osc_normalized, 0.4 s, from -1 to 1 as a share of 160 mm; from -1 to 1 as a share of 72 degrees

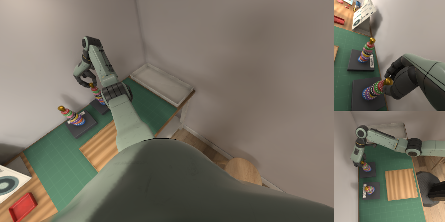R 720 407 220, 0 0 -100, -6 100 0, 22, tips 20 34 149, 31 74 150, 8 76 149, -14 51 67. Base. Camera 99 -9 780, 53 -7 -84, -13 -99 0

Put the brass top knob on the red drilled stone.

[-0.003, -0.005, -0.019, -0.008, 0.002, 0.000, 0.88, 0.000, 0.000, 0.000, 0.000, 0.000, 0.000, 0.000, 0.000, 0.000, 0.000, 0.000, 0.000, 0.000, 0.000, 0.000]
